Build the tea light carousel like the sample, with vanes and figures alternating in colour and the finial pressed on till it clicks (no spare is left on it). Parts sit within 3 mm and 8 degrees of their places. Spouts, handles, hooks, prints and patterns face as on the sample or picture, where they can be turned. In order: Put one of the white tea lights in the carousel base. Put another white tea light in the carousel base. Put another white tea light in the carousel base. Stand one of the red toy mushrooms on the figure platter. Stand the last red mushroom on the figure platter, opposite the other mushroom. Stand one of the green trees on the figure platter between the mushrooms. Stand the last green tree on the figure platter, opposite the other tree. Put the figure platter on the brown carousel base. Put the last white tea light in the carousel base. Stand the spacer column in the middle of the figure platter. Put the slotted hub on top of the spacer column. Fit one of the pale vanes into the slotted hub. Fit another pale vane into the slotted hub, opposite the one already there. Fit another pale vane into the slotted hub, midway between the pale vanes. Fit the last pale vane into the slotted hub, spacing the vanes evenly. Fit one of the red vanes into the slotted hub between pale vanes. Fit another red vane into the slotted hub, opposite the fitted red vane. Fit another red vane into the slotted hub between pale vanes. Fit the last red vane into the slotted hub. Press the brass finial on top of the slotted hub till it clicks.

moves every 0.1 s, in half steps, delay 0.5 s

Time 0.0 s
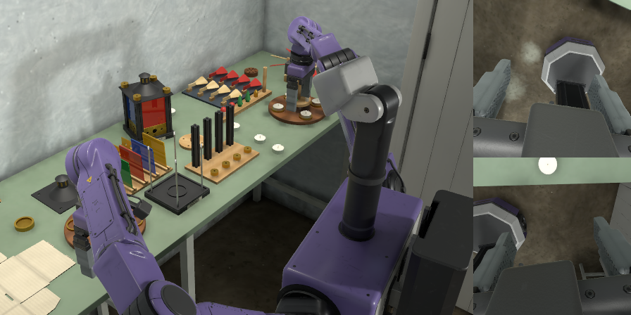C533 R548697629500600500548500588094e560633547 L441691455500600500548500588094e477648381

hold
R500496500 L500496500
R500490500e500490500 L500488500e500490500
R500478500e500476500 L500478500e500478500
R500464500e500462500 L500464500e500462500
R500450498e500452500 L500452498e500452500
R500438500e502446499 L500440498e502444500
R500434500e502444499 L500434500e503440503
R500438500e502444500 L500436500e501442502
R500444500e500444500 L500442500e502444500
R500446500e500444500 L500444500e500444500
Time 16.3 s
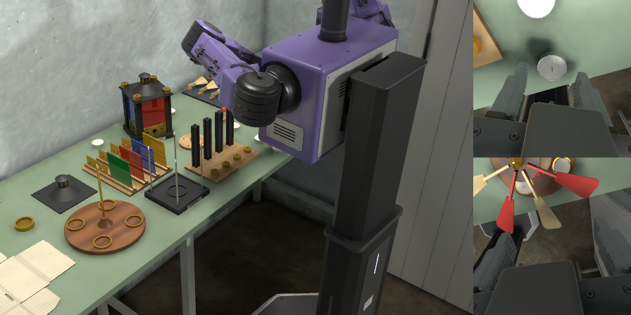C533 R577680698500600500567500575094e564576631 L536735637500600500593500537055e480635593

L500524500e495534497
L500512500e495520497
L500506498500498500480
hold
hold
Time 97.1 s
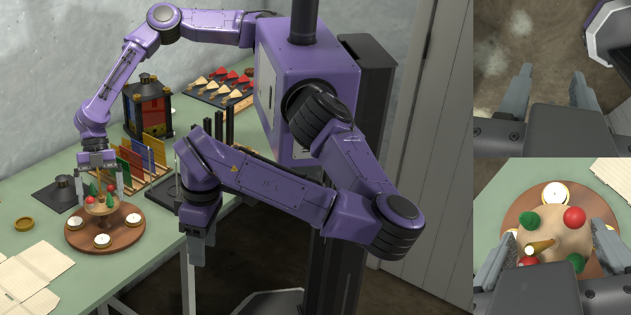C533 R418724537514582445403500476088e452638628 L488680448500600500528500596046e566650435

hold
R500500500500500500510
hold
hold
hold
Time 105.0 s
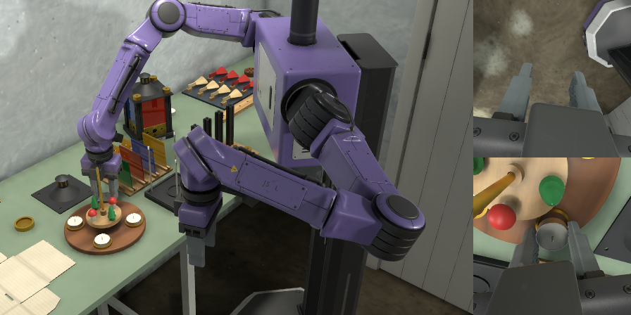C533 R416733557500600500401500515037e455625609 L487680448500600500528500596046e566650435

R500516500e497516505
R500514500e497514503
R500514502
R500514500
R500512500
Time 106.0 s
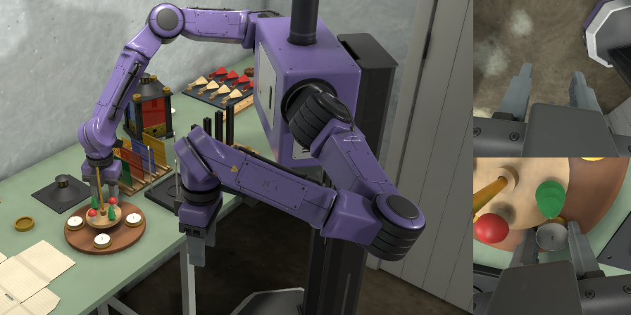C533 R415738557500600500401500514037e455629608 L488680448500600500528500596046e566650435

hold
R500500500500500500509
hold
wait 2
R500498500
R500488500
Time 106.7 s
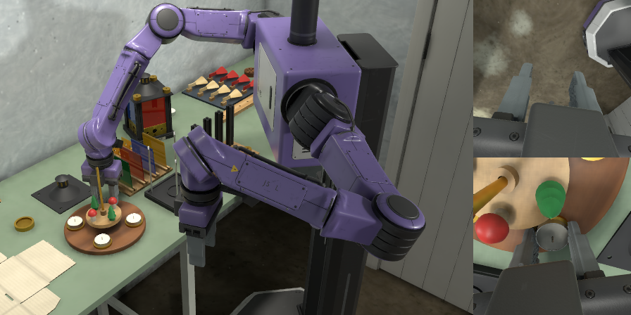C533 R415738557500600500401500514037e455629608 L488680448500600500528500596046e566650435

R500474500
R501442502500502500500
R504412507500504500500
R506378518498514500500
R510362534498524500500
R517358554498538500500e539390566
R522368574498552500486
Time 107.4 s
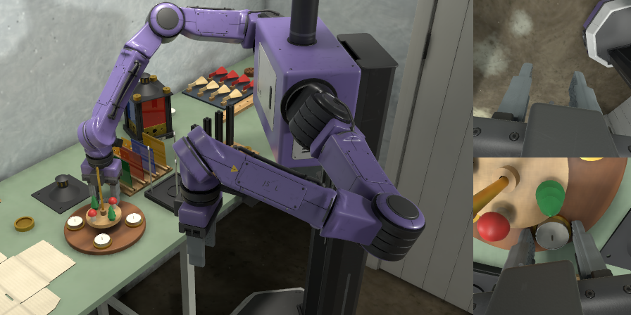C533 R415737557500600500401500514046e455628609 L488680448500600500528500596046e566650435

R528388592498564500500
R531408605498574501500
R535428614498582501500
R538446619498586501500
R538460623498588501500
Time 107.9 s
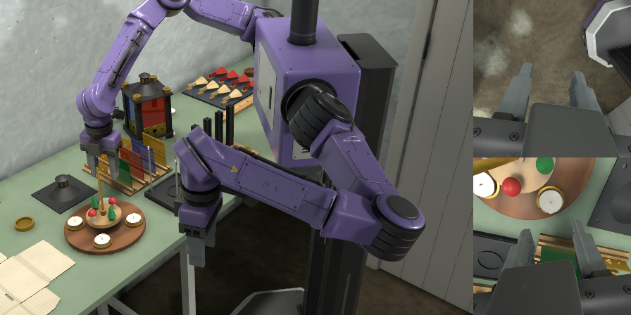C533 R417711563499600499404500528041e461606619 L488680447500600500528500596046e566650435

R538472625498590501500
R537484627498592501500e572452543
R537492629500592502500e568460534
R539498630500592502500
R539500628501592502500
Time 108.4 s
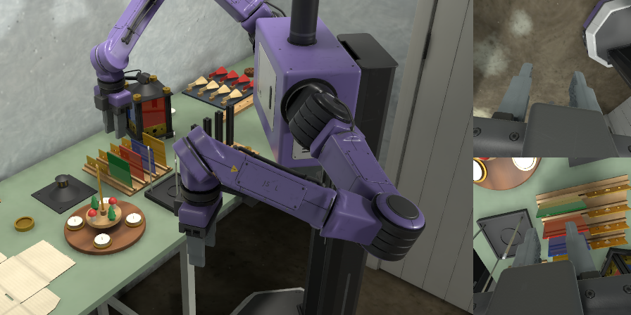C533 R423695585497600497431500573032e475588633 L488680448500600500528500596046e566650435

R541502628501592504500
R544504627503592505500
R548504626503592505500
R553504623503592503500
R555504622503594503500
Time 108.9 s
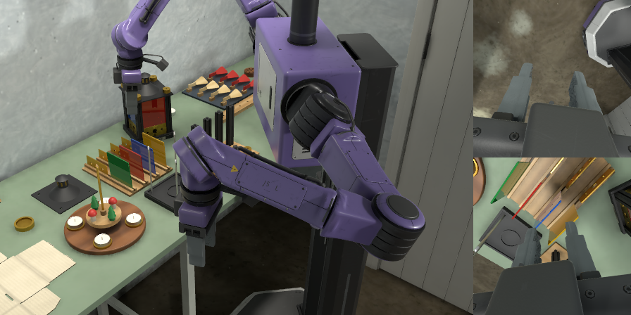C533 R429692608494600498482500598032e487581640 L488680448500600500528500596046e566650435

R560504621503594503500e530486487
R563504617503594503500
R567504616506592501500
R572504614506592501500
R574504612506594501500
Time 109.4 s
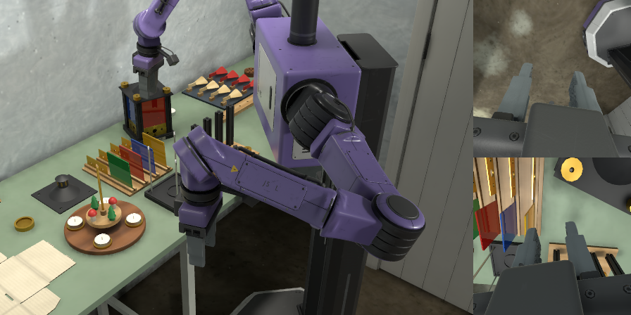C533 R438692633492600504544500590032e498575639 L488680448500600500528500596046e566650435

R580504607506594500500
R582504606506594500500e482502481
R587504603507592498500e472506480
R588504601507592498500e463510484
R592502598507592498500e462514496
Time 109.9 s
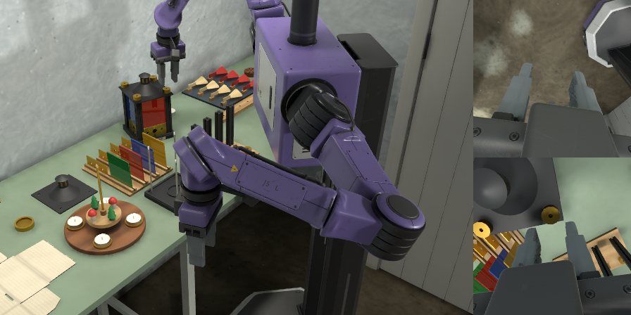C533 R452693659495599511592500539032e503572636 L488680448500600500528500596046e566650435

R595502597507592498500e465516509
R598502593505592497500
R601504590505592497500
R604504587503592495500
R607504583503590495500
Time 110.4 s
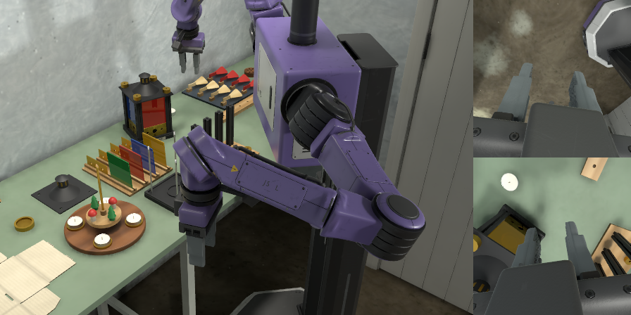C533 R466694678503599514598500481032e500573634 L488680448500600500528500596046e566650435

R607504581503590495500
R607502581503590495500
R607502581501590494500
R607504581502590492500
R606508579502590492500
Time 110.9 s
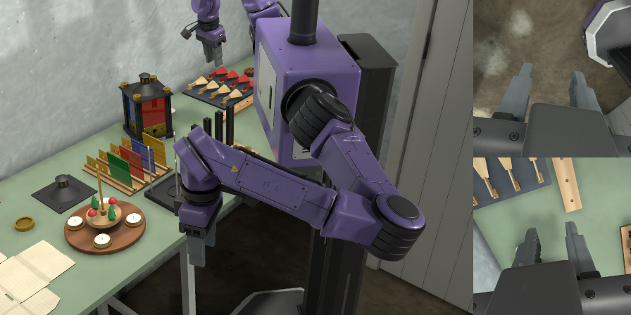C533 R485695697513599511566500425032e494576639 L488680448500600500528500596046e566650435

R604512578501590494500
R600524575500588494500e522562601
R597538572499584496500
R584560561499570496500
R564576547501554496500
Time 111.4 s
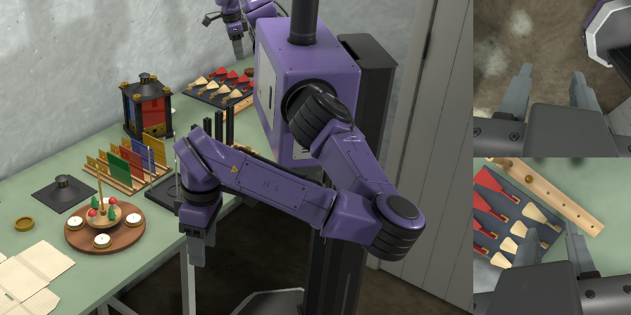C533 R507696714520598501509499400032e490583653 L488680448500600500528500596046e566650435

R540574529500534498500
R519562515
R505538505
R500520500
hold
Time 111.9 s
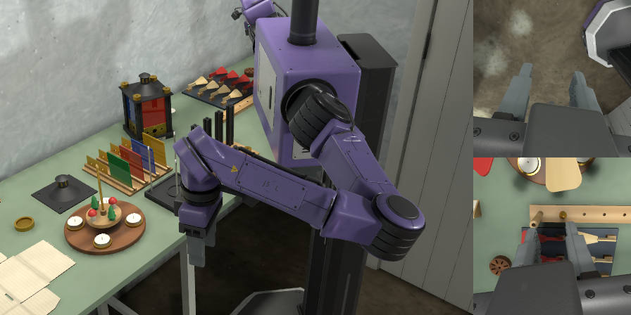C533 R528703730520597486447499415032e495599677 L488680448500600500528500596046e566650435

hold
hold
hold
R492506506
R484514513500498500500
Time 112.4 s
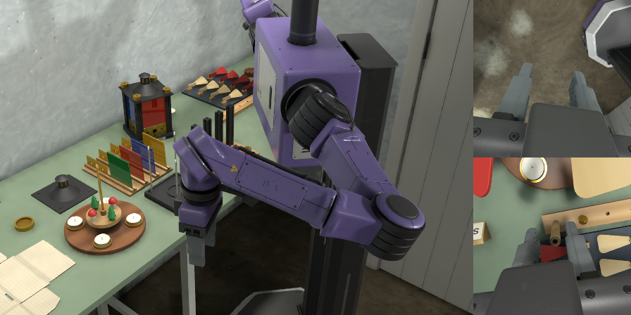C533 R531713733519597484437500422032e497605682 L488680448500600500528500596046e566650435

R484532513
R489548510
R495548503
R500536502
R500518500
R500506500500500500476
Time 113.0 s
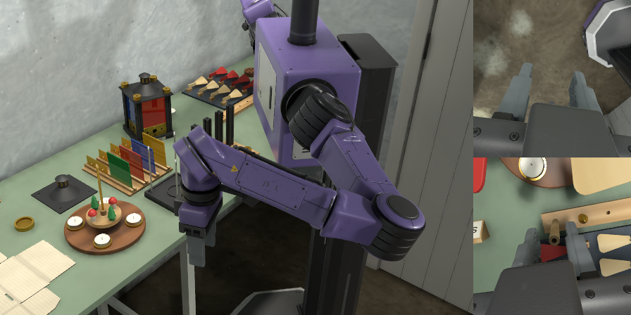C533 R530714733519597485438500422032e497606682 L488680448500600500528500596046e566650435

hold
R500500500
hold
R500498500
R500488500
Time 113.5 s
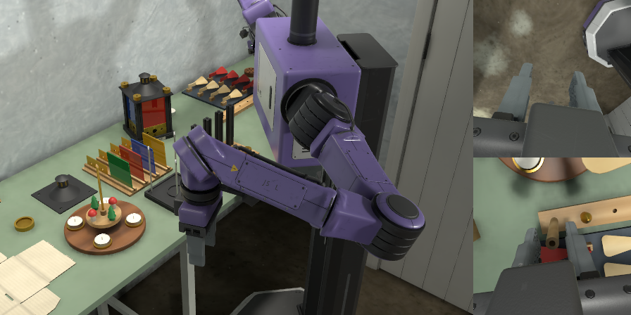C533 R529722735520597484438500421032e497611685 L488680448500600500528500596046e566650435

R500472500
R500450500
R499430498500498500500
R493402494500496500500
R485376488500492500500
R469360476500486500500
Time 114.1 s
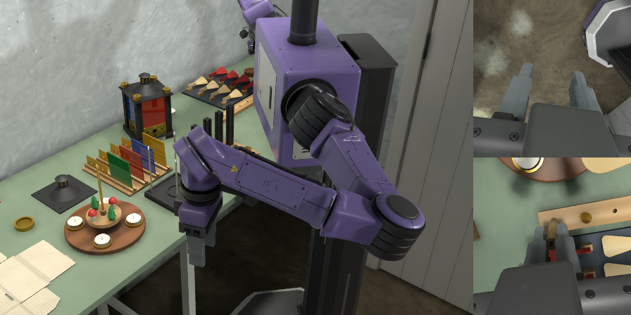C533 R529721735520597484438500421013e497611685 L488680448500600500528500596046e566650435

R452354463498478500500e476412407
R433364448498470500500
R417378435498462500500
R405400426498454500500
R395418419498450500500
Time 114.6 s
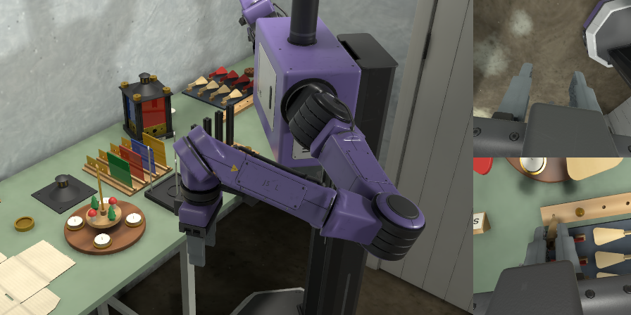C533 R528706734520597485440500420013e495602679 L488680448500600500528500596046e566650435

R386438415498446500500
R382452412498446500500
R378466411498444500500
R377476408498442500500
R375484408498442500500
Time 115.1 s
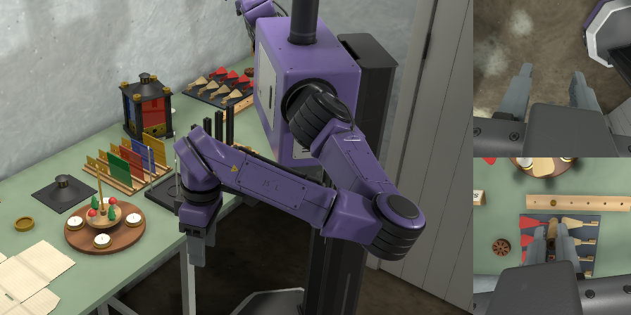C533 R515680724522597490458501409013e489586657 L488680448500600500528500596046e566650435

R375490406498442500500
R376494404498442501500
R379496401498440501500
R384496396498440501500
R388496391500440500500
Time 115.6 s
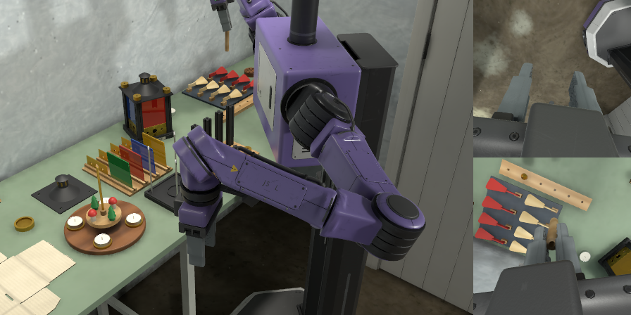C533 R492669706525597499495501400013e486579631 L488680448500600500528500596046e566650435

R393496386500440500500
R396498382498438500500e534498447
R403498378498438501500e545488468
R408496375498438501500e552478491
R414494370498438501500e551476503
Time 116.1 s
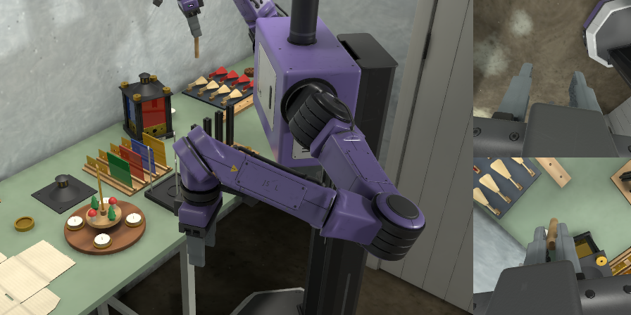C533 R467668686524597509536500407013e488579613 L488680448500600500528500596046e566650435

R419494366498438501500e544476515
R424494361498436501500e535478525
R429496358498438501500e527480532
R436494354498438501500e516486527
R443494351498438501500e506490526
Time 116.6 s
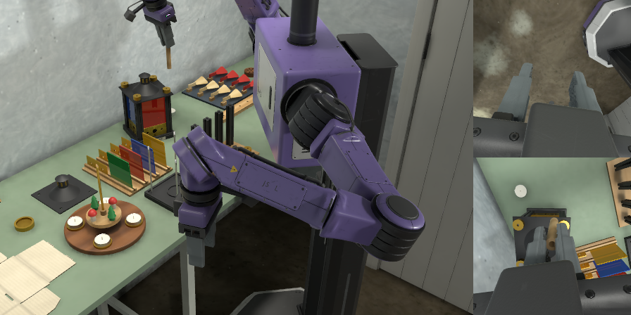C533 R448667662518597519571500430013e495579602 L487680448500600500528500596046e566650435

R450494349498438501500e500496515
R457494344498438501500e490500516
R464494342498440501500e484504513
R469494341498440501500e474506512
R473494340498442500500e468512504
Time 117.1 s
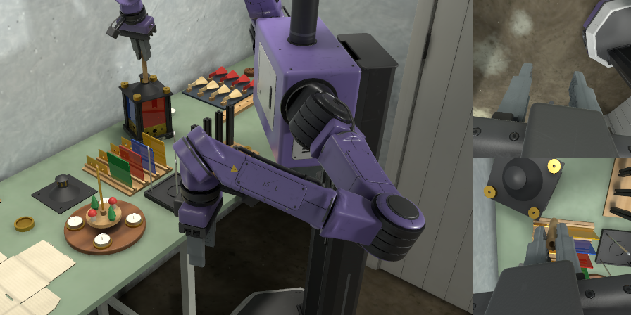C533 R433666635509597524594500466013e502575605 L488680448500600500528500596046e566650435

R475494341498442500500e461516498
R475494339498442500500e455524490
R475494339498442501500e450528487
R475496339498442501500e451534473
R477496341498442501500e446542468
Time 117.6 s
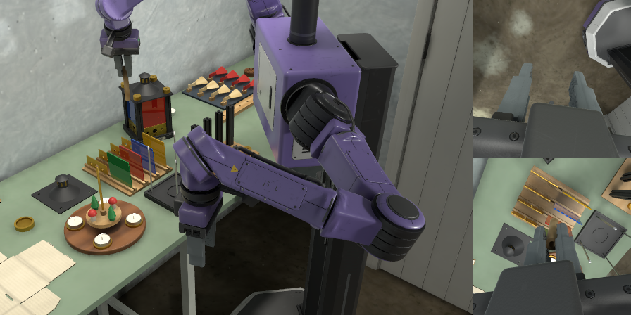C533 R426665604498597526600500508013e500575607 L488680448500600500528500596046e566650435

R478498344498442500500e446550461
R479500348498444500500e447556456
R482510367498452501500e448558460
R486520395498462501500e457554466
R490528433498476501500
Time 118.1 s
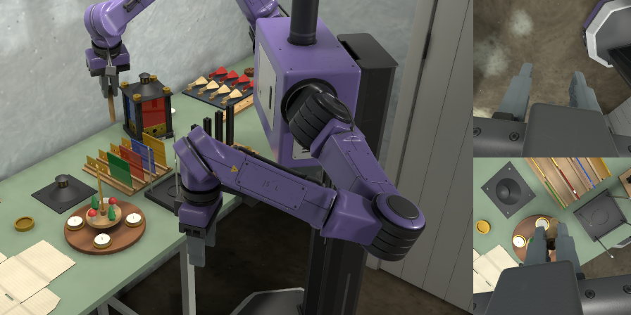C533 R421664572488597523588499547013e491579605 L488680448500600500528500596046e566650435

R494530467
R497524489
R499514498498498500500
hold
R500500500
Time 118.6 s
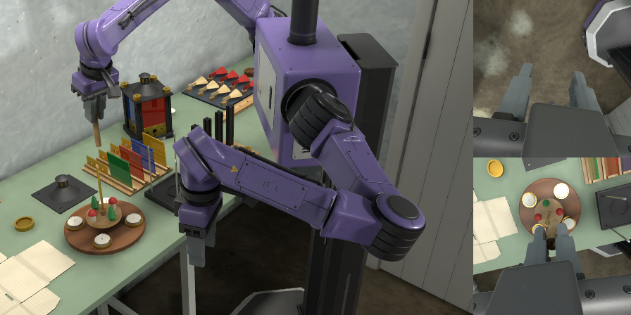C533 R418665543481597518566499575013e481590596 L488680447500600500528500596046e566650435

hold
hold
R500502500
R500506500
R500510500
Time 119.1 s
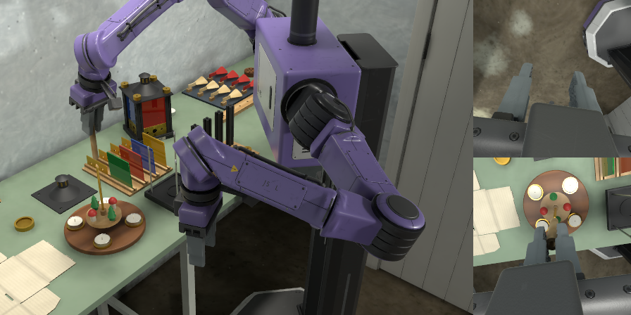C533 R417669539480597515562500579013e478594594 L488680448500600500528500596046e566650435

R500512500e493504504
R501514502e487506509
R501514502e485508511
R501516502e487508509
R500514500
R500514500
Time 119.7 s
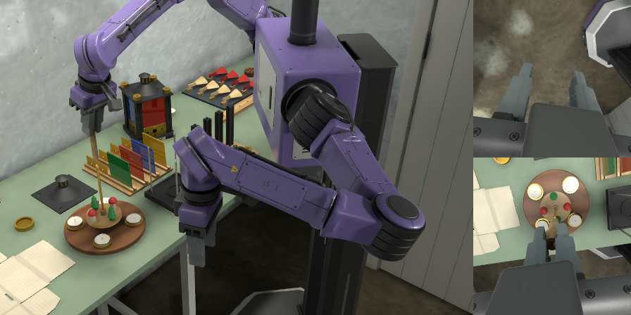C533 R417671539480597515562500579013e478594594 L488680448500600500528500596046e566650435

R500514500
R500514500
R500514500
R500514500
R500516500
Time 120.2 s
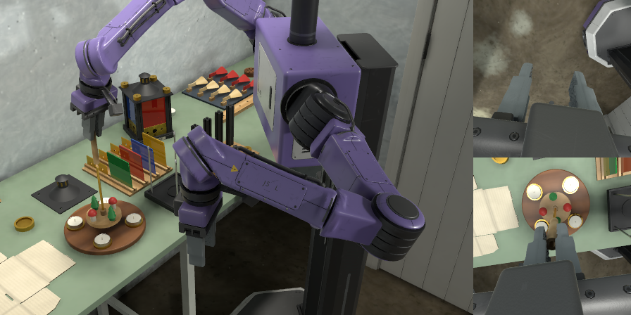C533 R418673539480597515562500579013e476595595 L488680448500600500528500596046e566650435

R500514500
R502514500
R502514500
R500516500
R500514500
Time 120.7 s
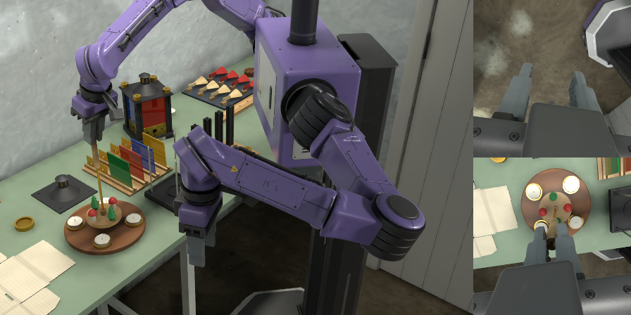C533 R418676539480597515562500579013e475596595 L488680448500600500528500596046e566650435

R500514500
R500510500
hold
hold
hold
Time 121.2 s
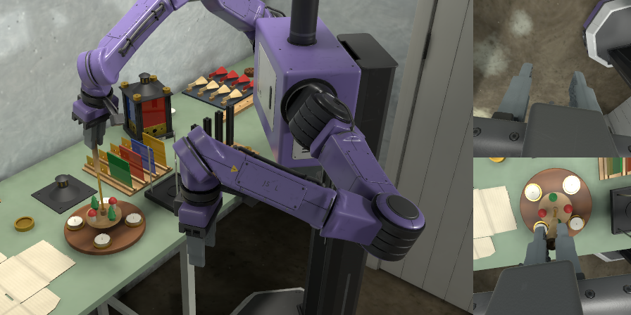C533 R418680539480597515562500579013e475597594 L488680448500600500528500596046e566650435

R502514500
R502532500
R500558500e476528504
R500578500e468538504
R500590500e469544500
R500596502e470548496
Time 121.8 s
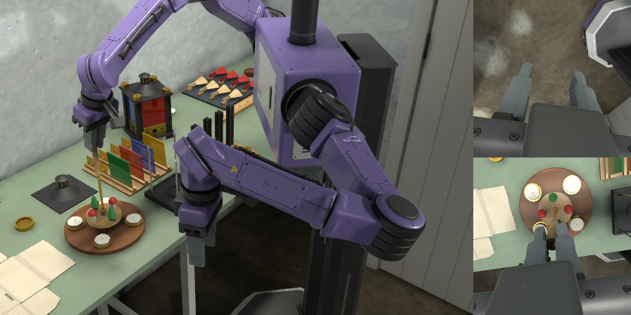C533 R417681539480597515562500579013e475598594 L488680448500600500528500596046e566650435

R500590500e471550499
R502580500e474546497
R500562500e483536496
R502546500
R500526500
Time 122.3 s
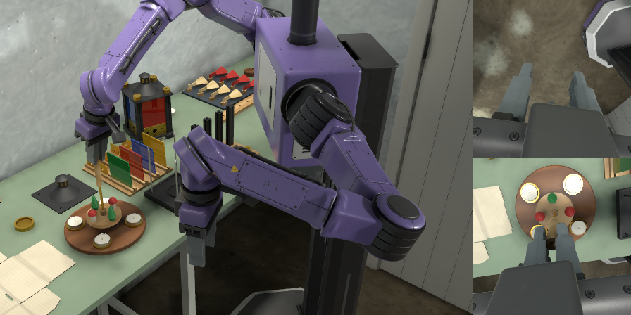C533 R418692539481597516562500579013e471603594 L488680448500600500528500596046e566650435

hold
hold
hold
R502500500500500500517
hold
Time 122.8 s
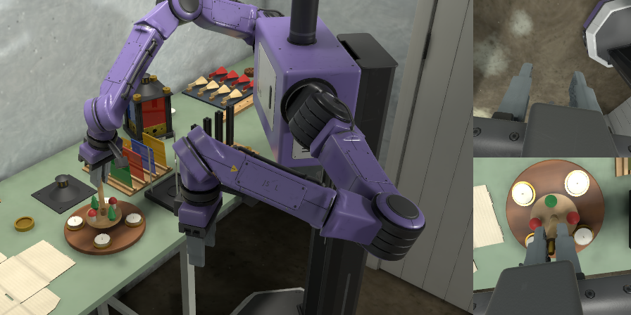C533 R418708539481597515562500579013e466612592 L487680448500600500528500596046e566650435

hold
hold
R500498500
R500486500
R500470500
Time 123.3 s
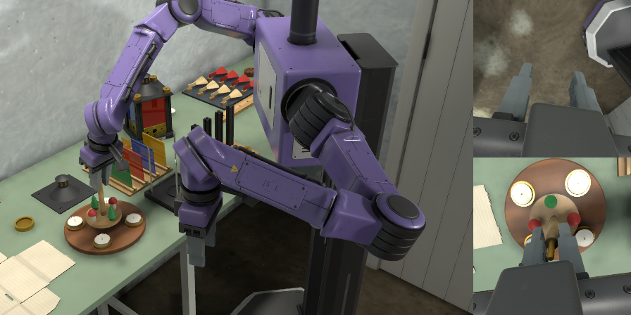C533 R418709539480597515562500579030e466612592 L488680448500600500528500596046e566650435

R500444500
R500424502
R500418506e512460524
R501424519500502500500
R502440550500506500500
R504454588500510500540
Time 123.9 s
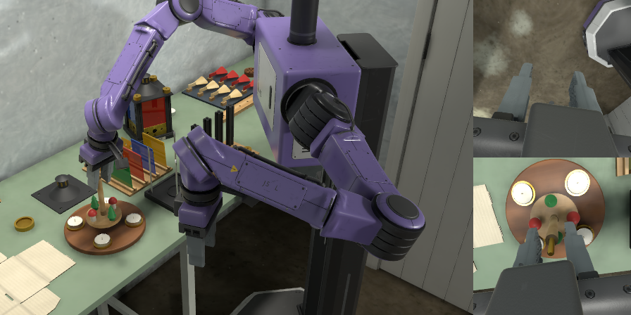C533 R418705539480597515562500579030e467610593 L487680448500600500528500596046e566650435

R507470626500512500540e514438590
R509480651500516500534e516440607
R511488666500518498500e518448616
R511492672500518498500e524454616
R513494675500518498500e530460615
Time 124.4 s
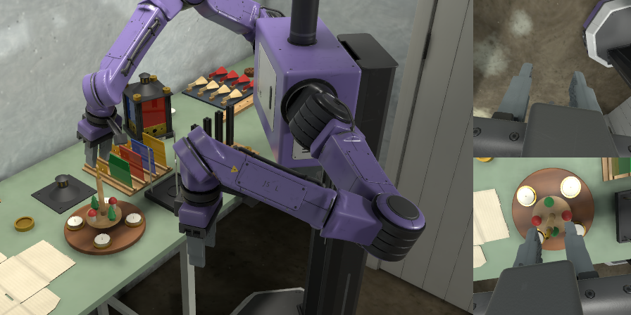C533 R418692543480597516563500578030e469603597 L488680447500600500528500596046e566650435

R513494675500518498500e537468615
R513494675500518498500e541476614
R513496675502520499500e544484610
R513496675502520500500e548490609
R515496675502520500500e555496607
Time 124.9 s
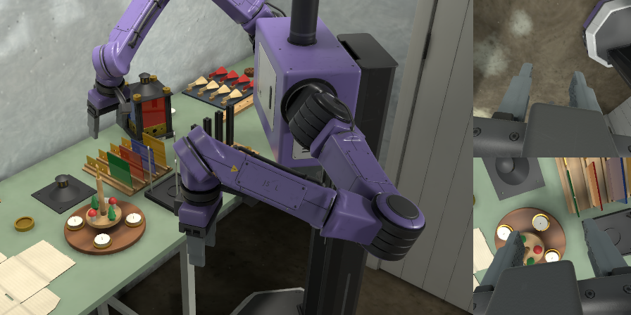C533 R419688574482597517571501571073e472591618 L488680448500600500528500596046e566650435

R517494674502518500500e562502605
R524494673502518499500e567506600
R528494672502518499500e573510593
R533494668502520499500e575512585
R533496645502518499500e568508563
